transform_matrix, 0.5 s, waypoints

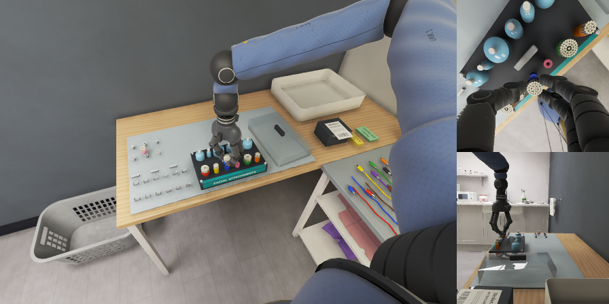R 657 -243 123, -1 1 -100, -80 -60 0, 17, tips 0 -20 176, 15 20 178, -15 19 178. Camera 131 -37 755, 63 -26 -73, -38 -93 0
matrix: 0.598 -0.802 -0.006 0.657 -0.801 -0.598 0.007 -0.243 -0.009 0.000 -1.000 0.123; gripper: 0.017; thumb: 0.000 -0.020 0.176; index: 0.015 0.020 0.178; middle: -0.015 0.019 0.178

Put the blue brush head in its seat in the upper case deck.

matrix: 0.599 -0.801 -0.011 0.658 -0.801 -0.598 -0.028 -0.240 0.016 0.026 -1.000 0.113; gripper: 0.004; thumb: 0.000 -0.016 0.175; index: 0.015 0.017 0.178; middle: -0.015 0.015 0.176
